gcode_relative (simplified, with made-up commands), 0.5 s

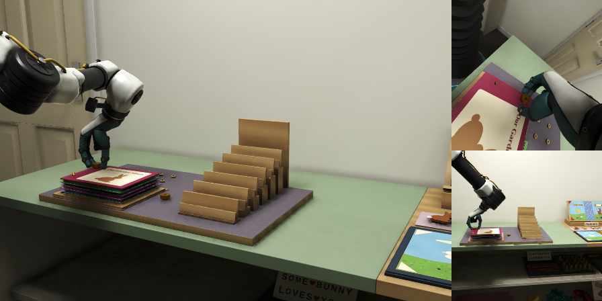R 369 -384 78, 0 0 -100, 32 95 0, 29, tips 16 25 125, 24 69 125, 6 69 125, -10 40 65, -21 39 59. Base. Camera -793 -989 400, 95 21 -23, 21 -98 -1

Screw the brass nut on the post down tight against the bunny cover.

G91 G1 X1.4 Y2.3 Z0.3 A0.0 B0.3 C14.8 S29.8
